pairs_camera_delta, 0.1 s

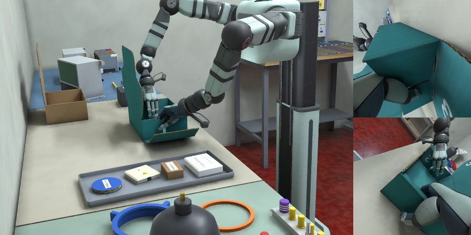R -96 -18 1809, 4 93 37, 23 35 -91, 33, tips 13 22 104, 17 68 106, 3 67 105, -10 78 102. L -65 39 1578, -71 70 -7, 38 30 -87, 0, tips 13 -33 104, 18 -43 105, 4 -43 106, -11 -44 103. Base. Camera 537, -5 -95 -29

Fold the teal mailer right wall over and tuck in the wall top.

R: position x=-1 y=+1 z=+1 rotation rx=-3.9 ry=+0.5 rz=-1.1 grip=-7 thumb thumb_x=+0 thumb_y=+4 thumb_z=-1 index index_x=+0 index_y=-3 index_z=-1 middle middle_x=+0 middle_y=-4 middle_z=-1 ring ring_x=+0 ring_y=-1 ring_z=+0 | L: position x=+3 y=+9 z=+1 rotation rx=-0.9 ry=-0.1 rz=+1.9 grip=+1 thumb thumb_x=+2 thumb_y=-21 thumb_z=-9 index index_x=-2 index_y=+7 index_z=-4 middle middle_x=+0 middle_y=+7 middle_z=-4 ring ring_x=+1 ring_y=+5 ring_z=-2 | base forward=+0 left=+0 turn_left=+0.0
